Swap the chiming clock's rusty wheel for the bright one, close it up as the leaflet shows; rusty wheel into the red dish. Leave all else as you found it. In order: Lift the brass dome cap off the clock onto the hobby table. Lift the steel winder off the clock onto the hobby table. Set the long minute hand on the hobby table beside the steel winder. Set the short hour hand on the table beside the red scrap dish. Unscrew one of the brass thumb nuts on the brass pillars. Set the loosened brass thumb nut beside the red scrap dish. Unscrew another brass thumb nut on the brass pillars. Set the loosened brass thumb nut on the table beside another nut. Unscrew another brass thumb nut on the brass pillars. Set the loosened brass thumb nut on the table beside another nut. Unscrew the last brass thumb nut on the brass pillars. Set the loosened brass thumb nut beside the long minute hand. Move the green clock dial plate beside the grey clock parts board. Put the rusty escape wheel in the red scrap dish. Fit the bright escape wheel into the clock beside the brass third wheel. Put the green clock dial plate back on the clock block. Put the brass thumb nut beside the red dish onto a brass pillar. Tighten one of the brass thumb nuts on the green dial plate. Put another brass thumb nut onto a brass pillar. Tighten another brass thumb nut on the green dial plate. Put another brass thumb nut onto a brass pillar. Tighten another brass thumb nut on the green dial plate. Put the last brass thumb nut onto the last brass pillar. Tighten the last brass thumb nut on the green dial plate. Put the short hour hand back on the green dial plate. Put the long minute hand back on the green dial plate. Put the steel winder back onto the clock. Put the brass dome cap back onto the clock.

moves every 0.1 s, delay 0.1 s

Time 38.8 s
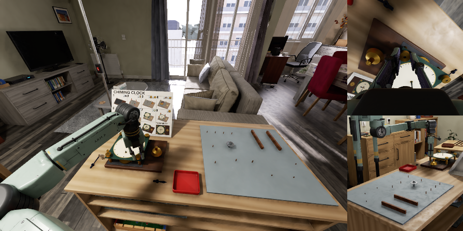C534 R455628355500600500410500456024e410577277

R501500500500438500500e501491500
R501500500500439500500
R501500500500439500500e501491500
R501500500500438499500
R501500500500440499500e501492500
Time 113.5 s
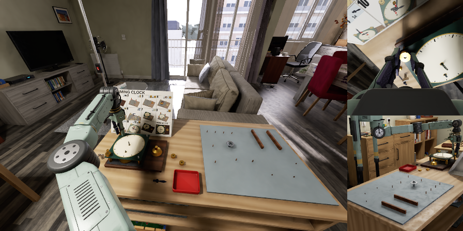C533 R421627398500600500587500451024e430578309

R500499501500439500500
R500499501500438500500e502501503
R500499501500439500500
R500499501500439500500e501499501
R500499501500439500500
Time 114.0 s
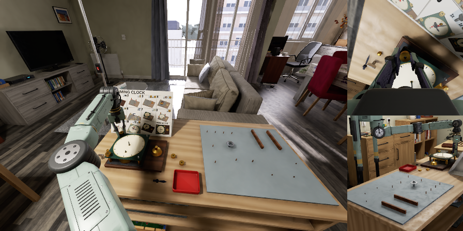C533 R421627398500600500584500554024e430578309

R499499501500440500500
R499499501500440500500e501499502
R499499501500440500500
R499499501500439500500
R499499501500440501500e500499499
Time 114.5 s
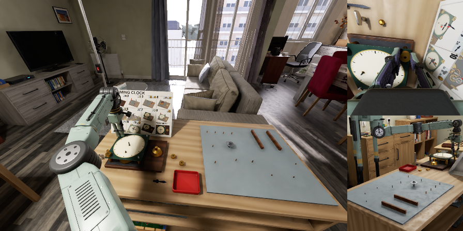C533 R421628398501600500490500600024e430579309

R499499501500438501500
R499499501500439500500
R499499500500443500515e500502501
R499499500500464500509
R499500500500489500500
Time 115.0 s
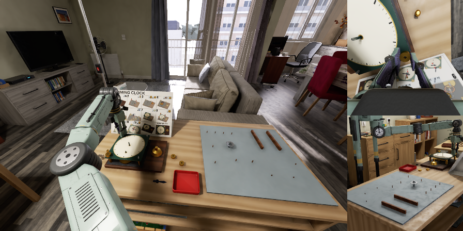C534 R421628398501600500408501539026e430580309

R500500501500521500500
R501500501500546500500e501496500
R501500500500559500500
R500499500500560500500
R500501500500561500500
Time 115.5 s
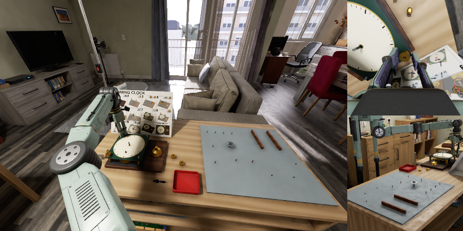C534 R421628398501600500431500573033e430579309

R501500501500561500500e501498500
R501500500500561500500
R500499500500561500500
R500501500500561500500e500498500
R500500500500561500500
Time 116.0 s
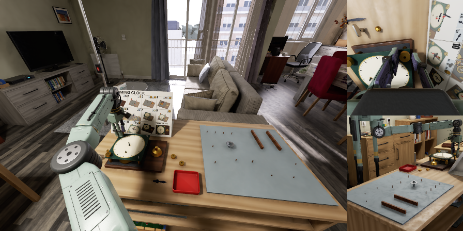C533 R421628398500600500523500597033e431580310

R500499499500561500500
R500500499500560500500e498498498
R500501500500560500500
R500500500500560500500
R500501500500561500500e499499498
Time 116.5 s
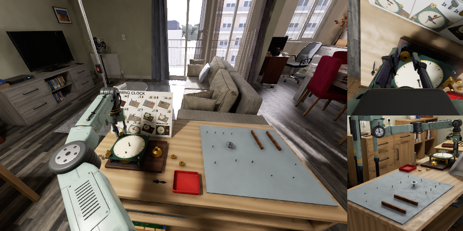C534 R421629398500600500599500513033e430579309

R500500500500561500500
R500499499500560500500
R500500499500561500500e499500500
R499500500500560500500
R499500500500560500500e500496501
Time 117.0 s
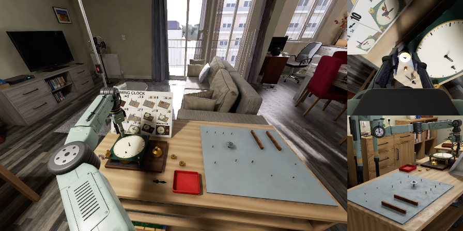C534 R421628398500600500557500418033e430579309

R500499500500560500500
R499500500500561500500
R500500500500562500500
R500500500500562500500e500498500
R500500500500560500500
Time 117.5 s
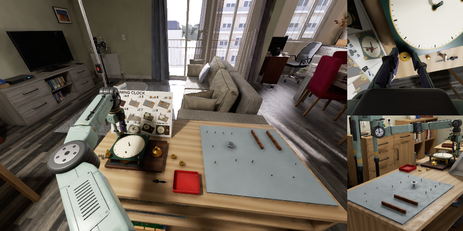C534 R421628398500600500453500412033e430578309

R499500500501557500500
R500500501501537500500
R500500500500514500500
hold
R500500500
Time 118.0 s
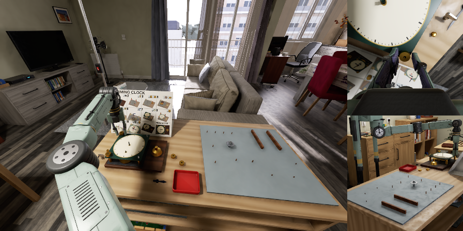C533 R421627398500600501405500469033e430578309

R500500500500499500485
hold
R500500500500495500500
R500500500500475500500e500497502
R499500500500453501500
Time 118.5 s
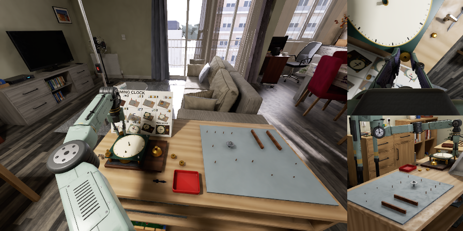C534 R421627398500600500407500463025e430578309

R500500500500441501500
R500500500500440500500e500499500
R500500500500440500490
R500500500500439500500
R500500500500438500500e501499502
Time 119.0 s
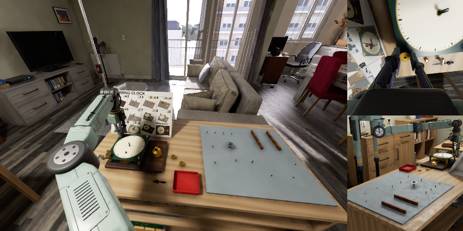C533 R421629398500600500485500401024e430578309

R500500500500439500500
R500500500500440500500
R500500500500439499500
R500500501500440499500e501498500
R500500501500439500500
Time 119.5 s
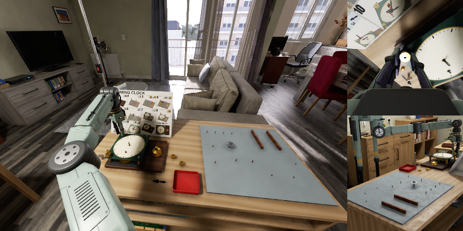C533 R421628398500600500581500441024e430579309

R500500501500439500500
R500500501500440500500
R500500501500439500500e501500501
R500500501500439500500
R500500501500440500500
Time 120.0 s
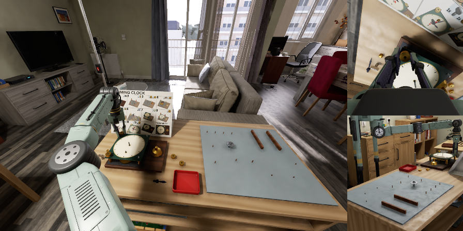C533 R421628398500600500589500546024e430579309

R500500501500440500500e500499499
R500500501500440500500
R500500501500438500500
R499500501500439500500e501501501
R499500501500439500500
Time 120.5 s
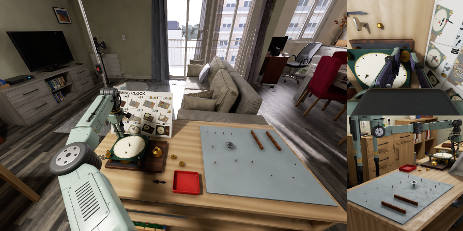C533 R421628398500600500501500600024e430580309

R499500501500439500500
R499500501500439500500e500499499
R499500501500439500500
R499500501500443500514
R499500501500463500509
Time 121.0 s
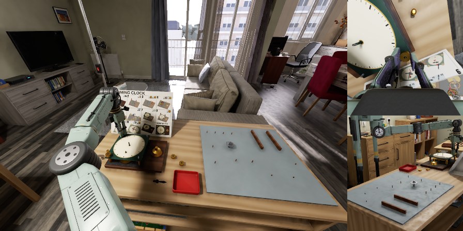C533 R421628398500600500412500548024e430580309

R499500501500488500500
R500500500500520500500
R501500500500543501500e499496498
R501500500500555500500
R500499500500558500500
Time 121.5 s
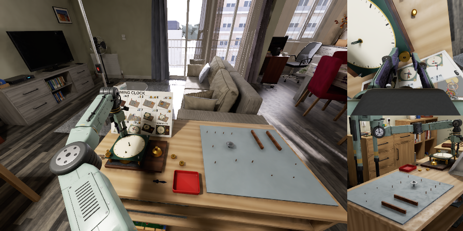C534 R421628398500600500422500563033e430580309

R500500500500556500500
R501500500500556500500e500499500
R501500500500557500500
R500499500500557500500e500497500
R500500500500556500500
